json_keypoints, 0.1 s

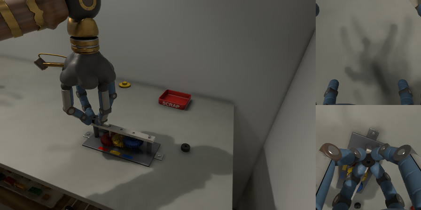R 501 -502 75, 0 0 -100, 92 -40 0, 18, tips 0 -19 178, 19 0 178, -1 19 178, -19 0 178. L 516 76 135, -13 -71 -69, -94 -12 31, 195, tips 0 110 179, 110 0 179, 0 -110 179, -110 0 179. Base. Camera 142 -796 374, 82 26 -50, 34 -94 6
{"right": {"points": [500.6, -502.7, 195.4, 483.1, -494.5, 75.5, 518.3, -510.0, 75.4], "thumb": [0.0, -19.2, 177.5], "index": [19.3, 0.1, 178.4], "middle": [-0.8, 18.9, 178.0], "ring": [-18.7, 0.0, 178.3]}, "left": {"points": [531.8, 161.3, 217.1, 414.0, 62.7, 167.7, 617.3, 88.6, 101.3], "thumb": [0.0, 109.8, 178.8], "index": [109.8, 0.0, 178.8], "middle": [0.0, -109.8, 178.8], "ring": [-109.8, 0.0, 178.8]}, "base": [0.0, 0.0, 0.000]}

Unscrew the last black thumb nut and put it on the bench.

{"right": {"points": [500.3, -502.0, 196.3, 488.4, -501.5, 76.3, 511.9, -501.6, 76.3], "thumb": [0.0, -1.9, 167.4], "index": [-8.9, -1.5, 160.5], "middle": [0.8, -7.3, 161.5], "ring": [8.6, 1.4, 160.2]}, "left": {"points": [531.6, 161.5, 217.0, 413.9, 63.0, 167.6, 617.2, 88.8, 101.3]}, "base": [-0.1, -0.1, 0.000]}
